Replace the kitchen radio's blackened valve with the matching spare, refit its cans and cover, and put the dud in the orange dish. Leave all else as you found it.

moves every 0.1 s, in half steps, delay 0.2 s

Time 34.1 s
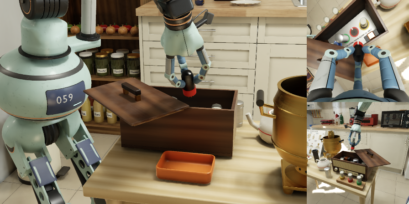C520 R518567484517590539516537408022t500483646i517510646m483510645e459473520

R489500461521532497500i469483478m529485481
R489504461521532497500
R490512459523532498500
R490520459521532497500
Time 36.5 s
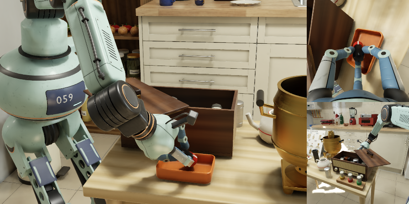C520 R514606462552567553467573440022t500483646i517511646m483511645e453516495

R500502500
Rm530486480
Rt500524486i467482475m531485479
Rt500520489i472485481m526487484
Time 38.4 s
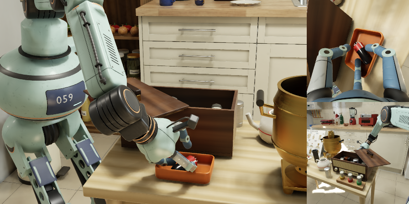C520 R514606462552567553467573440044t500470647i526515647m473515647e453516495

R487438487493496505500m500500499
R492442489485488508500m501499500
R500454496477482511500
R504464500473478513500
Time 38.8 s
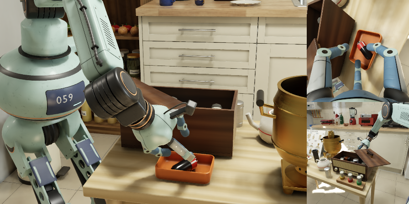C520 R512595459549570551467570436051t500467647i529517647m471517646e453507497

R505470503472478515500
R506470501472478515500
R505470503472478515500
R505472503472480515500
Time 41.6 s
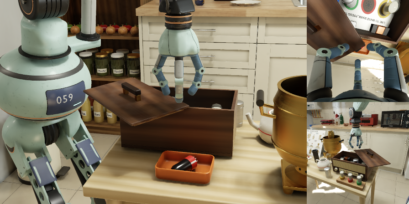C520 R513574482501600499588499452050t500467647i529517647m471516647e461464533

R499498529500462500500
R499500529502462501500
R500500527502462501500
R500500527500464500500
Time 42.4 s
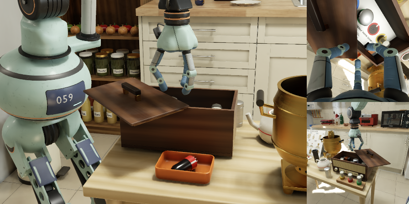C520 R513574494501600500600499508050t500467647i529517647m471516647e459459539

R501500530500464500500
R499500529500462500500
R500500527500462500500
R500500527502464501500
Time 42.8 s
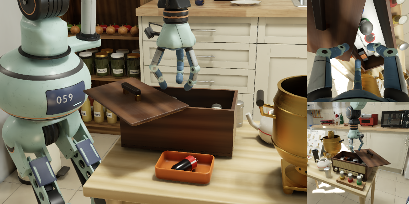C520 R512574500501600499593499536050t500467647i529517647m471516647e458457542

R498500526502466501500
R498500517500478500500
hold
hold
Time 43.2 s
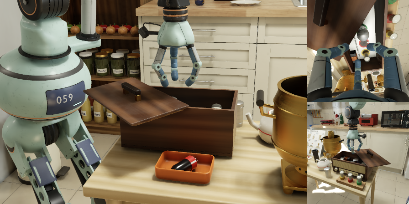C520 R512574506501600500580500560050t500467647i529517647m471516647e458456544

hold
R501500512500484500500
R500500522500468500500
R499500529500462500500
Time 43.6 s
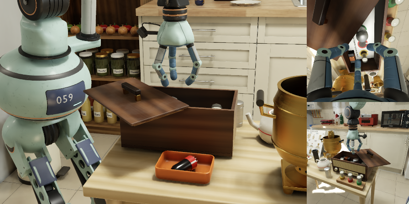C520 R512574507501600500577500564050t500467647i529517647m471516647e458455544

R499500529500462500500
R499500529499462502500
R500500527499462502500
R500500527502462501500
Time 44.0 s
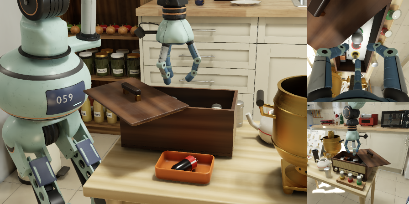C520 R512574513501600499556500583050t500467647i529517647m471516647e457454547

R499500529502462501500
R500500527500464500500
R499500529500462500500
R499500529500464500500
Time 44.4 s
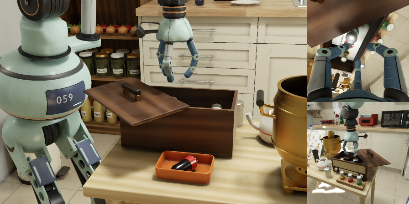C520 R512574519500600499530501595050t500467647i529517647m471516647e457452550

R500498527500464500500
R498500526500462500500
R498500526502462501500
R499500529502462501500
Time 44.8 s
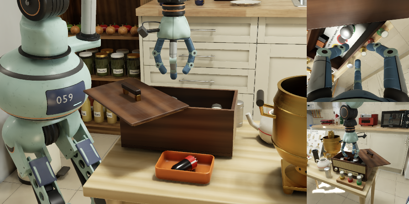C520 R512574525500600499502501600050t500467647i529517647m471516647e456451552

R501500530500464500500
R499500529500464500500
R500500527501462498500
R500500527501462498500
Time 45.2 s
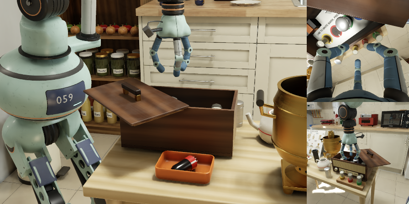C520 R511574532500600499474501596050t500467647i529517647m471516647e455450554

R498500526500464500500
R499500529500462500500
R499502529502462501500
R500512527502464501500
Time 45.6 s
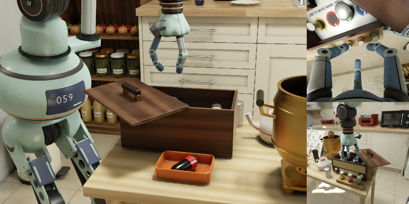C520 R511574538501600499447501585050t500467647i529517647m471516647e454449557

R499526524500466500500
R499550515500478500500
R500566509500490500500
R501556503500496500500
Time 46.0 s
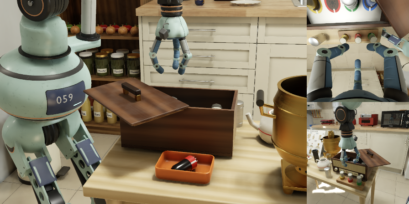C520 R511580543500600500429500570050t500467647i529517647m471516647e458451557

R499538502
R499518502
R500504500
hold
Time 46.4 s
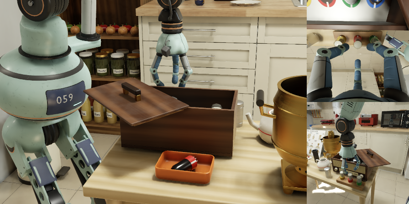C520 R511589543500600500427500569050t500467647i529517647m471516647e464455555

hold
R500500500
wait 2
R499512497t500506500i496497500m505498500
R499526497
R499540497t500506500i496498500m505497500
R501546498t500506500i496498500m505497500
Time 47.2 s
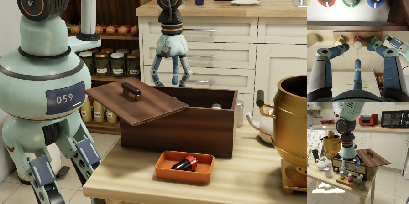C520 R511591543500600500427500569046t500470647i527516647m473516647e466457554

R501542498t500506500i496498500m505497500
R500534500t500506500i496498500m505497500
R500518500t500506500i496498500m505497500
Rt500506500i496498500m505497500
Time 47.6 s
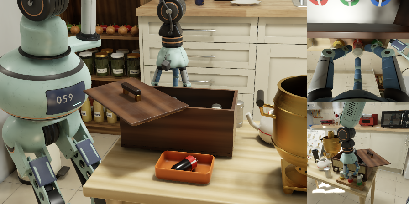C520 R511600542500600500427500569032t500478647i523513647m479512647e472462552

Rt500506500i496497500m505497500
Rt500502499i498499499m502498499
Rt500514492i483490490m518489489
Rt500526483i468482477m532481475
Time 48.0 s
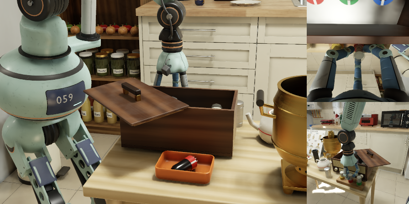C520 R511602542500600500427500569025t500482648i520512647m482511648e472463552

Rt500534476i460477466m540477463
Rt500530479i463479470m537478468
Rt500524485i469482478m531481476
Rt500522487i471483480m529482478
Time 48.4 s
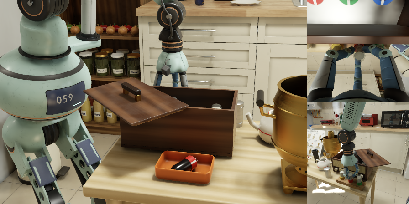C520 R511602542500600500427500569021t500485645i519511646m484510646e472463552

R500498500
R500484500i470483480
R500468500500502500500
R500450500500510500500
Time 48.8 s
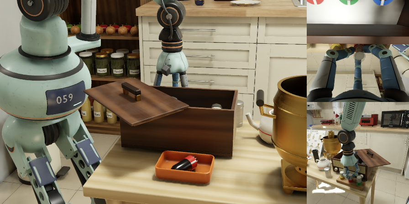C520 R511601542500600500427500569021t500484645i519511646m484510646e471462552

R500436500500518500500
R500438500500526500500
R500444500500534500500
R500448500500538500500
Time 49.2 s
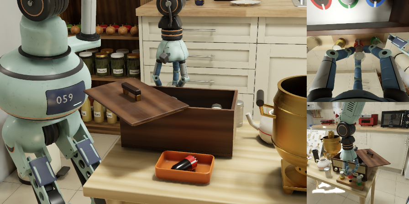C520 R511590542501600500434501575021t500484645i519511646m484510646e463455555

R500448500500540500500
R501448498500540500500
R503450499499538502500m530483478
R504454497501538503500
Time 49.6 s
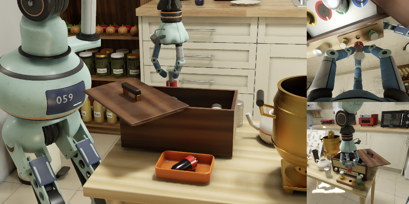C520 R511578542501600499459501591021t500484645i519511646m484510646e455449558

R503460495500538500500
R503470490500538500500m530482478
R503478486500538500500
R505488480500538500500
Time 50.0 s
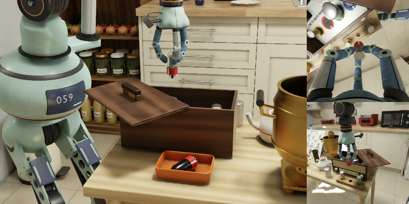C520 R511569542501600499486501599021t500485645i519511646m484510646e450447559

R509496478500538500500
R510498476500538500500
R508500475500538500500
R508500475500538500500
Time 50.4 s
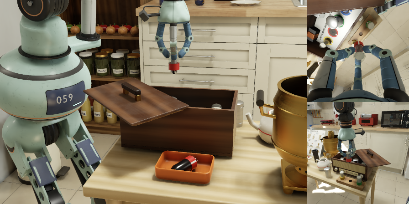C520 R513566537500600500519500598021t500484645i519511646m484510646e451447558

R508500475500538500500
R508500475500538500500
R508500475500538500500
R508500475498538499500t500522488i469484480
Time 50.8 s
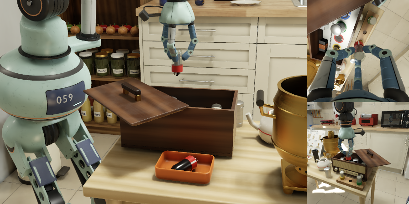C520 R515566532500600500543500590021t500484645i519511646m484510646e453449556

R508500475498538499500
R507500477500538500500
R508500475500540500500
R506500474500538500500
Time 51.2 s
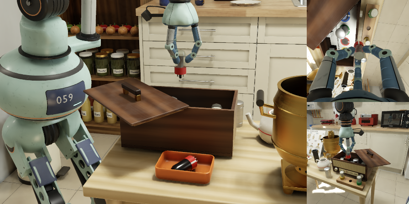C520 R517566526500600499568500574021t500484646i518511646m484510646e455450554

R508500475500538500500
R508502475500538500500
R508500475498538499500
R508500475498538499500
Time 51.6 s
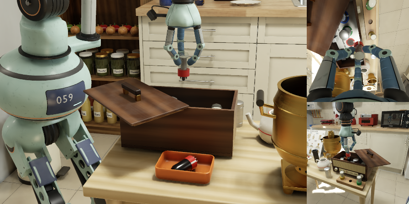C520 R518566521500600500586500551021t500484646i518511646m484510646e457452551

R508500475500538500500
R508500475500538500500
R508500475500538500500
R507502477500538500500
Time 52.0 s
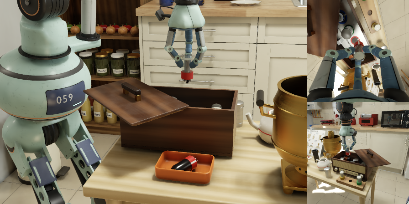C520 R520566515500600500598500520021t500484646i518511646m484510646e458454549

R507504477498538499500
R505510480498538499500
R505514485501538498500
R503524490501540498500
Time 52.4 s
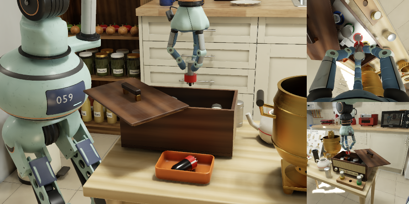C520 R522567510500600499600500495021t500484646i518511646m484510646e460456546

R501530494500538500500
R501534498500538500500
R500538500500538500500
R500540500500538500500
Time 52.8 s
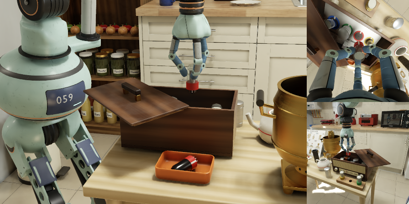C520 R522572508500600500594500466021t500484646i518511646m484510646e463459544

R500540500498538499500
R499542502498536499500
R499542502500532500500
R500542500500522500500
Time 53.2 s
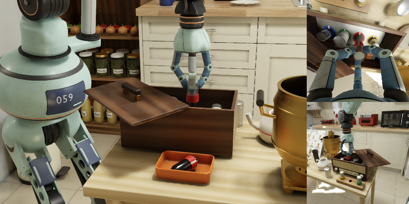C520 R522582508500600499578499438021t500484646i518511646m484510646e467463542

R500534500m531484478
R500520500
hold
hold
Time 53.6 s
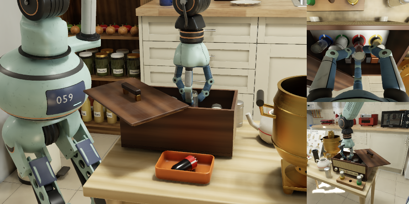C520 R522589508500600499572499430021t500484646i519511646m484510646e470466540

hold
R502506501500504500500
R503514504500506500500
R501518503500504500500
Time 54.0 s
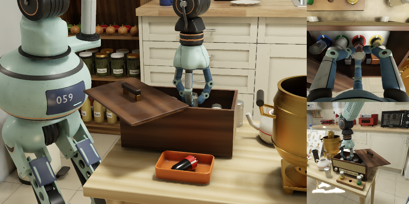C520 R522590508500600499571499430021t500484646i519511646m484510646e470467540

R500518500
R500518500
R500520500
R500520500
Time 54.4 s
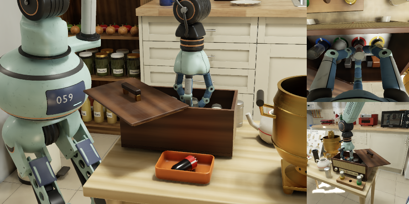C520 R523594509500600499570499428021t500484646i519511646m484510646e472469539

R499522502t500525485i466483475m534481473
R499524502t500528482i463481470m537479469
R499526502502500501500t500530480i460479466m539478465
R500520500t500531478i462478468m538477466
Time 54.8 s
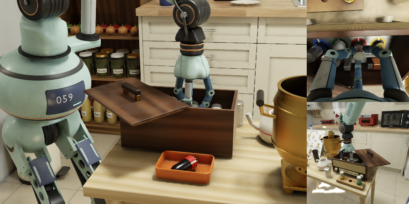C520 R523597508501600499570499428021t500485645i518511645m484510646e473470538

hold
hold
R502510501t500517491i478487488m522487487
R501502503t500500501i499500500m501500500
R501500503t500498500i501501500m499501500
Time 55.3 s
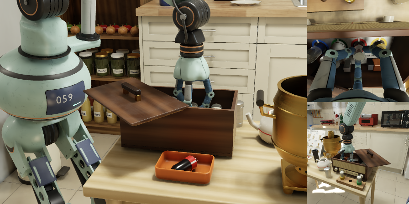C520 R523597508501600499570499428021t500484645i518511645m483510646e473470538

Rt500496500i503502500m497502500
Rt500490500i507504500m494503500
R500502500t500489500i509504501m493504500
Rt500492501i505502501
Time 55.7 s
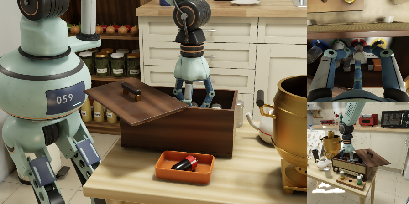C520 R523597509500600500570500428031t500479646i522513645m479512646e473470538

Ri500500501m498501500
hold
hold
R500488500t500494500i505503500m495503500
R500472500t500491500i508504500m492504500
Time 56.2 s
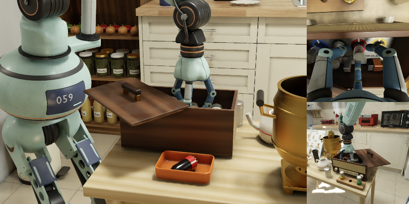C520 R523597509500600500570500428042t500471647i525515647m475515646e473470538

R502446501i507504500
R507430504500496500500
R523434516500484500500
R542452528500472500500
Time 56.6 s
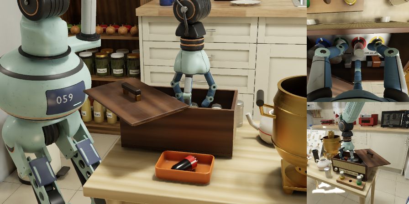C520 R523589509500600500570499429058t500463647i532518647m468518646e469465541

R553472536500466500500
R557486538500466500500
R555492537500464500500
R557494538500462500500
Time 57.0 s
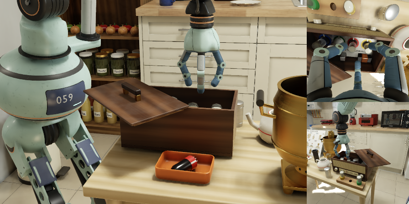C520 R532579515501600500583499445060t500462647i533519647m467519646e471464545

R557494538500464500500
R556496540500464500500
R558506541500462500500
R553520536500466500500
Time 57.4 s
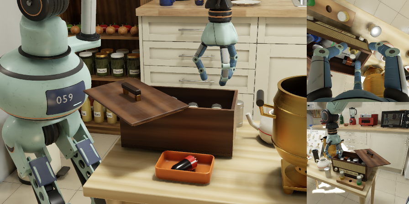C520 R545578524500600499595499470060t500462647i533519647m467519646e477469549

R544544529500472500500
R531560523501480498500
R516552513501488498500
R506536505
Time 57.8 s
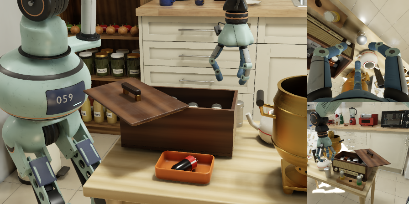C520 R555584531500600499600500493060t500462647i533519647m467519646e485477551

R500516500
R498506499
hold
hold
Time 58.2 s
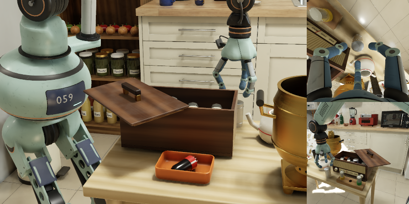C520 R557591532500600500600500497060t500462647i533519647m467519646e487480551

hold
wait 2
R500512500t500505500i495497500m504498500
R501524498
R499538497t500505500m504498500
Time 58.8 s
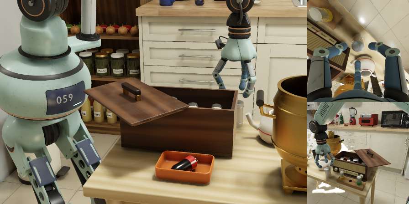C520 R556592532501600500600499496058t500463647i532519647m467518646e488480551

R498546499t500505500i495497500m504498500
R500544500t500505500i495497500m504498500
R500532500t500505500i495497500m504498500
R500518500t500505500i495497500m504498500
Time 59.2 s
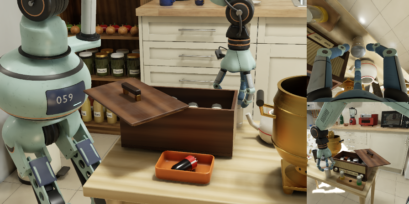C520 R557601532500600500600500496045t500470647i526515647m473516646e490485550

Rt500505500i495497500m504498500
Rt500505500i495497500
Rt500503499i496497498m503498499
Rt500509496i488493494m511493495
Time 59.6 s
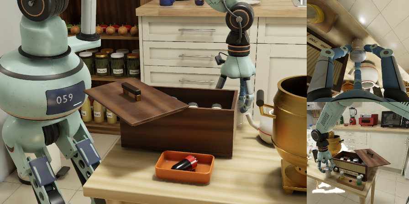C520 R557603532501600500600499496037t500475647i522513647m475514647e491487549

Rt500515493i481489489m519489491
Rt500516493i480488489m521489490
hold
R500498500
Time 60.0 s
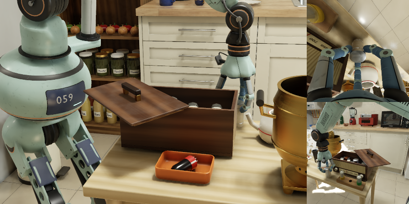C520 R557603532501600500600499496034t500476646i520512646m476513646e491487549

R500486500i481489490m520488490
R500470500
R500444500
R500418500
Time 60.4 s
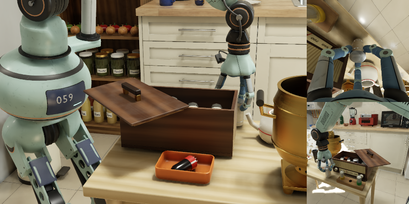C520 R556600532501600500600499496034t500476646i520512646m476513646e490485550

R496398496500504500500
R488394492500508500500
R476396481500516500500
R463406472501524503500
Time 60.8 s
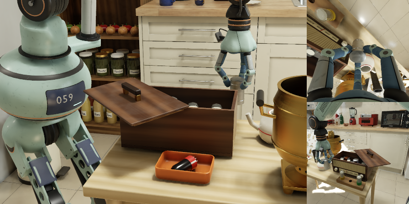C520 R555579531501600499600499494034t500476646i520512646m476513646e483473551

R450432466501532503500
R446460461500536500500
R442480459500538500500
R440494459500538500500
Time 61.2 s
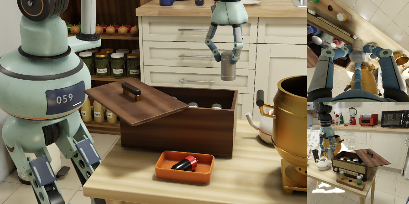C520 R545564524501600500596499472034t500476646i520512646m476513646e472463550

R439506458500538500500i482490491
R440514459500538500500
R442524459501538503500
R447532462501534503500
